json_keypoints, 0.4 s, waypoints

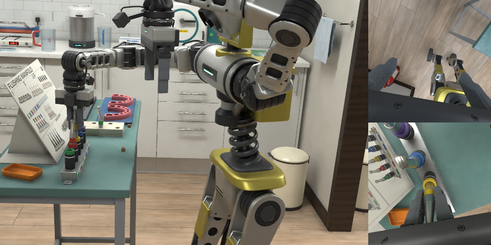R 471 -224 131, 0 0 -100, -89 45 0, 17. L 338 272 389, 0 0 -100, 0 -100 0, 110. Base. Camera 595 1270 626, -30 -91 -30, -95 30 5
{"right": {"points": [471.0, -224.3, 250.7, 487.8, -232.6, 130.7, 454.4, -215.7, 130.7]}, "left": {"points": [338.0, 272.2, 509.3, 338.1, 207.2, 389.4, 338.0, 337.2, 389.3]}, "base": [0.0, 0.0, 0.000]}

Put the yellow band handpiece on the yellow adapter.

{"right": {"points": [470.8, -224.2, 238.3, 480.1, -228.6, 118.3, 462.0, -219.4, 118.3]}, "left": {"points": [337.9, 272.2, 509.4, 338.0, 207.2, 389.4, 337.8, 337.2, 389.4]}}
